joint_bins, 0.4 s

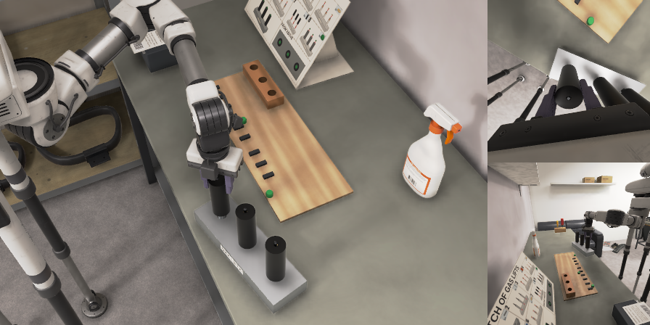R joints -32 102 88 129 79 85 -143, 551 -204 164, 0 1 -100, 73 -68 -1, 42. Torso joints 658. Base. Camera 318 -953 1209, 23 58 -78, 91 -42 -4

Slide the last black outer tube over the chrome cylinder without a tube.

129 126 132 128 132 126 127 74 128 128 128 128
